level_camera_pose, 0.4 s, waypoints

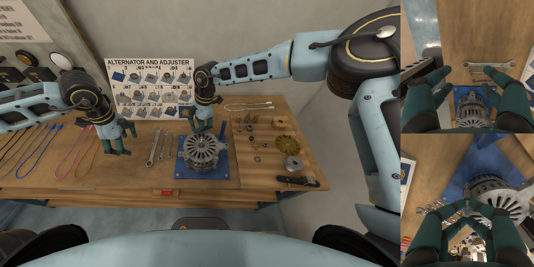R -7 446 344, -14 99 -10, 58 0 -81, 4, tips 18 -10 131, 19 10 131, -19 5 130, -19 -6 130. L -258 414 253, 0 100 0, 1 -1 100, 55, tips 19 35 132, 19 -36 131, -19 -35 131, -19 35 131. Base. Head 0 54. Camera 578, 0 81 58, 100 0 0
R498612336486599490558500419004t500500500i500500500m500500500r500500500 L435603313500600500501499600055t500500500i500500500m500500500r500500500 B500500500 E500500

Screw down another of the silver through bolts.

R498612341484598508456500410000t500506498i500489495m500492496r500508496 L435603313500600500500500600055t500501500 B500499500
